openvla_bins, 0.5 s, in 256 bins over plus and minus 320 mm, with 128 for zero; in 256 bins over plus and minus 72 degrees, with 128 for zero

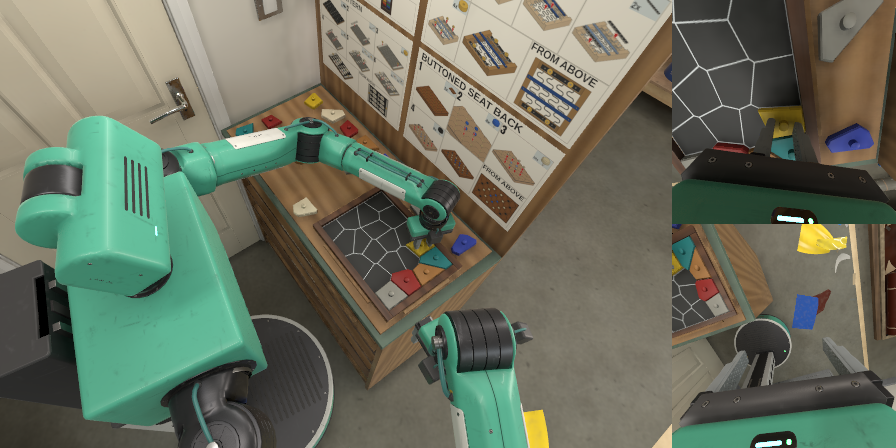R 170 245 627, 2 51 86, 44 77 -47, 110. L 239 52 1028, 2 51 86, 97 -20 10, 27. Base. Camera 965, -2 -51 -86

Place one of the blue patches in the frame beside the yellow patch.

128 128 128 128 128 128 255 133 120 116 130 130 132 62 128 128 128
